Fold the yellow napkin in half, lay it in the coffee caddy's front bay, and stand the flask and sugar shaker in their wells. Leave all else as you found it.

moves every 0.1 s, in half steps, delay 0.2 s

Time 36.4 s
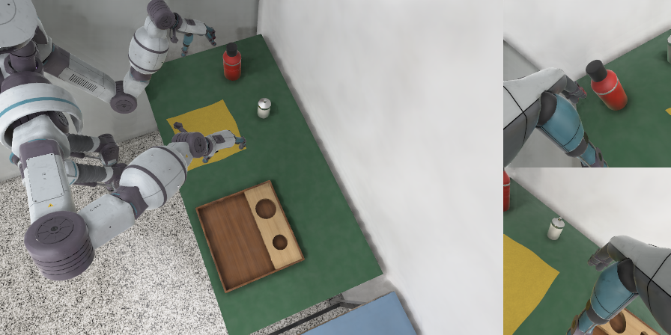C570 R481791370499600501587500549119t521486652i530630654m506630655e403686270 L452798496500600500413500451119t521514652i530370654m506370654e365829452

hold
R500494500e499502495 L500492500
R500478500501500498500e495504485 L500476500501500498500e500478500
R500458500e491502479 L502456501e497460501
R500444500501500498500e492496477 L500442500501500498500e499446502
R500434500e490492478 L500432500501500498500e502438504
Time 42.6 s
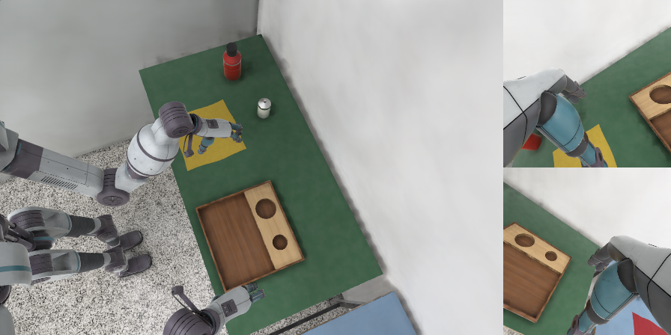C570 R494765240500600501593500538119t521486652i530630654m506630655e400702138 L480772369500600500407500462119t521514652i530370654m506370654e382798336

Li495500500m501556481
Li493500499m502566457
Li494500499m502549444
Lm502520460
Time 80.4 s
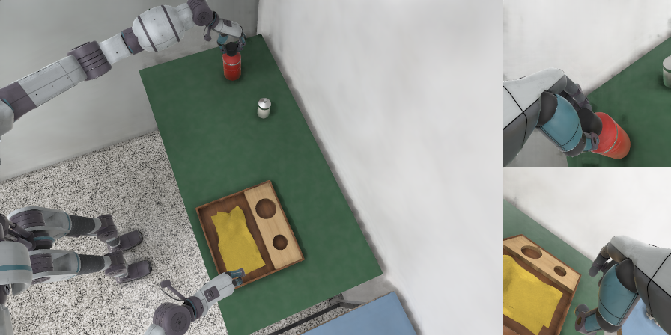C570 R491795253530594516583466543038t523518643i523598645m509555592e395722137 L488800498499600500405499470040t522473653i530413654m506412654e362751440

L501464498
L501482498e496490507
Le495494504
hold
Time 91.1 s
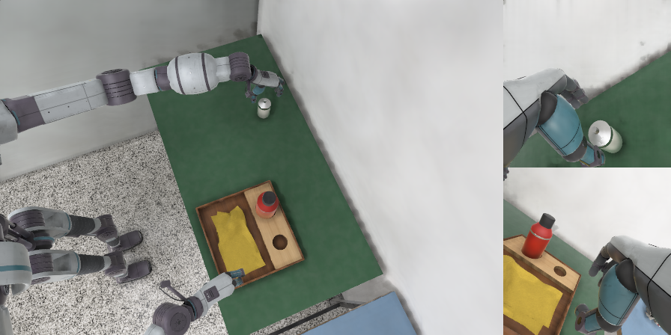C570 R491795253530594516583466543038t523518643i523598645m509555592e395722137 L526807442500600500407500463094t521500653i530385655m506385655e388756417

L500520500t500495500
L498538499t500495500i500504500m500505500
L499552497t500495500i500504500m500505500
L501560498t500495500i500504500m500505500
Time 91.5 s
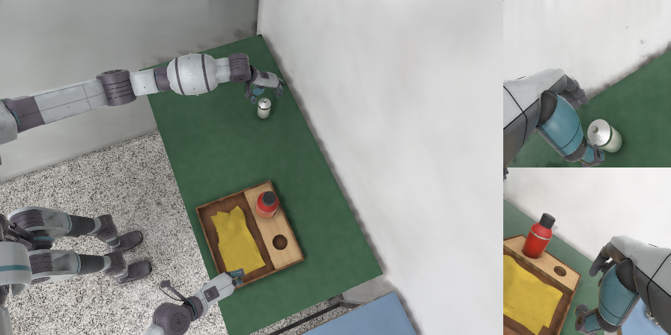C570 R491795253530594516583466543038t523518643i523598645m509555592e395722138 L526809442500600500407500463086t521496653i530389655m506389655e388757416

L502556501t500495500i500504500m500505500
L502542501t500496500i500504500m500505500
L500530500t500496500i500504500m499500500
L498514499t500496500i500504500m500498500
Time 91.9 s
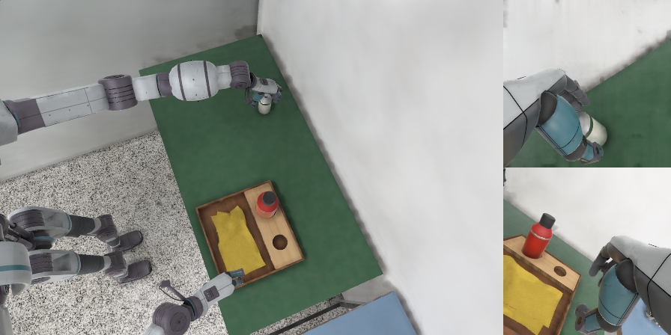C570 R491795253530594516583466543038t523518643i523598645m509555592e395722137 L526820442500600500407500463077t521491653i530393655m506394655e389760413

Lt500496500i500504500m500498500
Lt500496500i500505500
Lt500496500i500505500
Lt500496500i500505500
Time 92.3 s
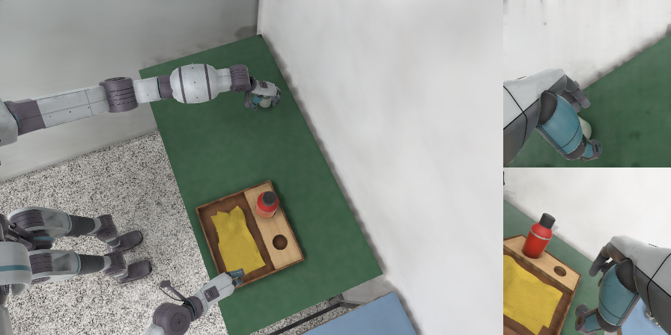C570 R491795253530594516583466543038t523518643i523598645m509555592e395722137 L526825442500600500407500463068t521485653i530398655m506395655e389761412

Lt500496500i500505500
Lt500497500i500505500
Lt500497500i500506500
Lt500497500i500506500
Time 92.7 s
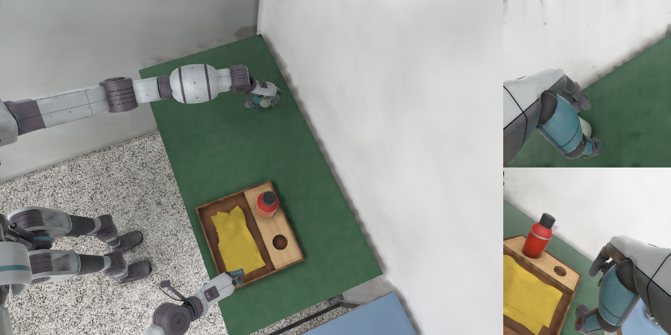C570 R491795253530594516583466543038t523518643i523598645m509555592e395722137 L526825442500600500407500463060t521481653i530404655m506395655e389761412

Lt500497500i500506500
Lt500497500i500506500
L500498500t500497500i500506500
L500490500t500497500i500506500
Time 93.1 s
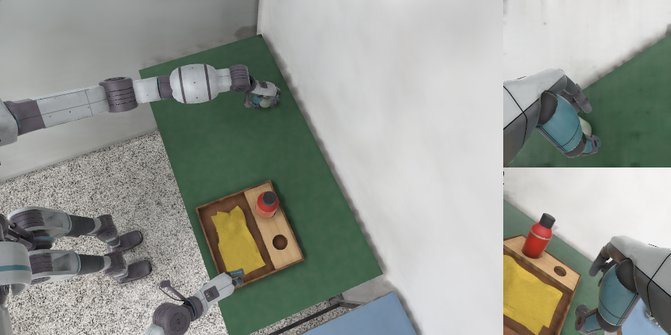C570 R491795253530594516583466543038t523518643i523598645m509555592e395722137 L526825442500600500407500463053t522477653i530412655m506395655e389761412

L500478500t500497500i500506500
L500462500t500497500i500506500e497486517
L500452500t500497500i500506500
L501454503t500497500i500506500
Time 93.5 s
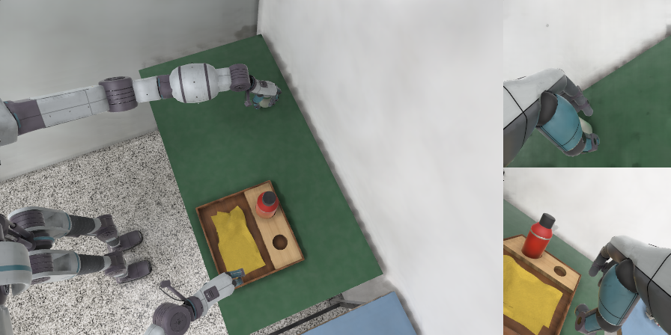C570 R491795253530594516583466543038t523518643i523598645m509555592e395722137 L526823442500600500407500463047t522474653i530419655m506395655e389761412

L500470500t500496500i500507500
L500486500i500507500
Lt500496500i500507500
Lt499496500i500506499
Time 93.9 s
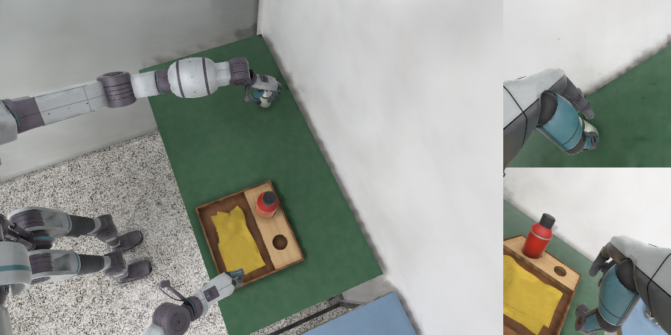C570 R490795253530594516583466543038t523518643i523598645m509555592e395722137 L526815442500600500407500463040t522471653i530426655m506395655e388758415

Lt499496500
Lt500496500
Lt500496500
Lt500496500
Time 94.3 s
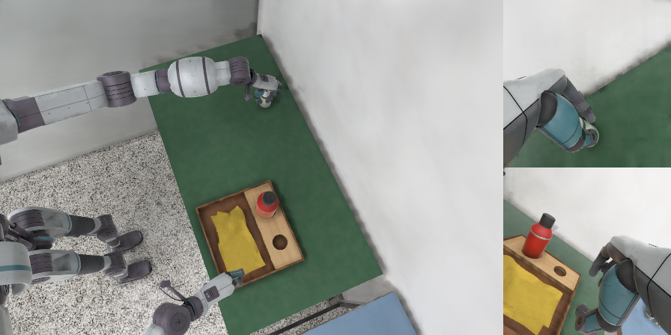C570 R491795253530594516583466543038t523518643i523598645m509555592e395722137 L526814442500600500407500463030t521465653i530435654m506395655e388758416

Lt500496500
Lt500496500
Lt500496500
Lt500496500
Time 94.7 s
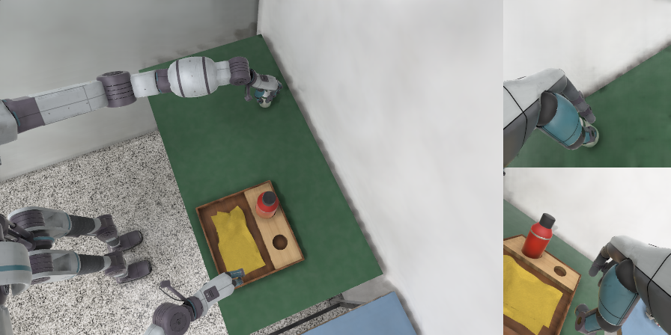C570 R491795253530594516583466543038t523518643i523598645m509555592e395722137 L526814442500600500407500463025t521461653i530435654m506395655e388758416

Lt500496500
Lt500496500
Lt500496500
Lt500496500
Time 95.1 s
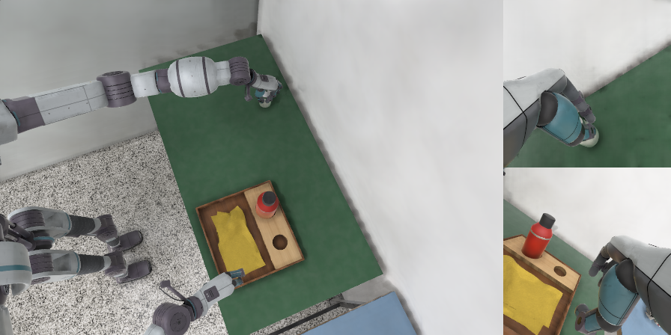C570 R491795253530594516583466543038t523518643i523598645m509555592e395722137 L526814442500600500407500463020t522456653i530435654m506395655e388758416

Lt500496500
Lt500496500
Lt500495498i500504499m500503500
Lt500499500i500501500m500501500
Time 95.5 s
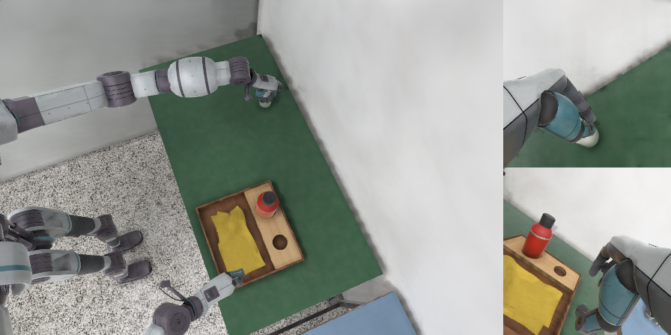C570 R491795253530594516583466543038t523518643i523598645m509555592e395722137 L526814442500600500407500463016t522452654i530435654m506395655e388758416

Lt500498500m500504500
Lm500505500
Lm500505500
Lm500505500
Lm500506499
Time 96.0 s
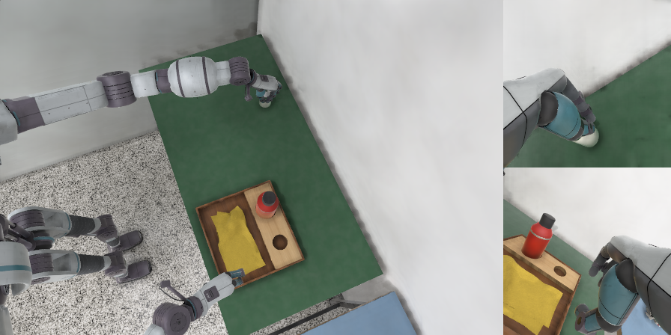C570 R491795253530594516583466543038t523518643i523598645m509555592e395722137 L526814442500600500407500463013t521450654i530434655m506399655e388758416

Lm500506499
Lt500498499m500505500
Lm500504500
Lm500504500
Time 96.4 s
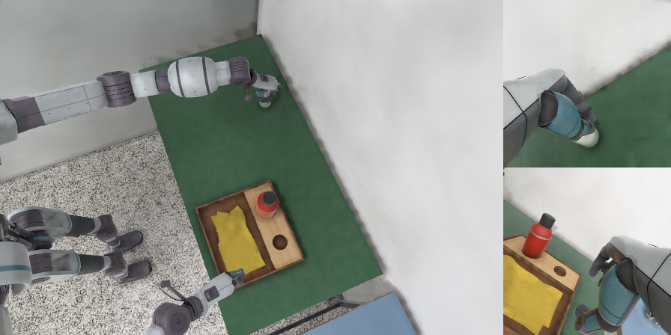C570 R491795253530594516583466543038t523518643i523598645m509555592e395722137 L526814442500600500407500463009t521450654i530434655m506406654e388758416

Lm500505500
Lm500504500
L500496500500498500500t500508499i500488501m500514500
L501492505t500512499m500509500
